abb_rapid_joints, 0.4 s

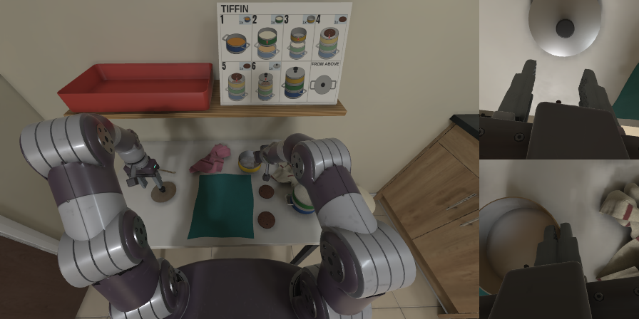R joints -10 12 55 73 -32 3 34, 588 -101 79, 62 8 -78, 14 -99 0, 5. L joints 23 20 16 99 0 45 -23, 419 343 115, -1 -1 -100, 0 -100 1, 50. Torso joints 577. Base. Head 0 48. Camera 21 1 701, 67 0 -74, 0 -100 0
T_ROB_R: MoveAbsJ [-10.0,11.8,54.7,72.6,-32.4,2.8,33.9], vmax, fine, tool0;
T_ROB_R: g_MoveTo 5.0;
T_ROB_L: MoveAbsJ [23.4,20.1,16.0,99.1,0.1,45.5,-23.4], vmax, fine, tool0;
T_ROB_L: g_MoveTo 50.0;
Set_torso [576.8];
Set_base [0.0,0.0,0.0];
Set_head [-0.1,48.0];

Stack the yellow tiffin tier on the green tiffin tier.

T_ROB_R: MoveAbsJ [-11.1,-16.5,76.6,74.0,-38.4,10.9,46.4], vmax, fine, tool0;
T_ROB_R: g_MoveTo 0.1;
T_ROB_L: MoveAbsJ [23.3,20.5,16.4,99.1,0.1,44.7,-23.3], vmax, fine, tool0;
Set_torso [581.4];
Set_base [-0.1,0.1,0.0];
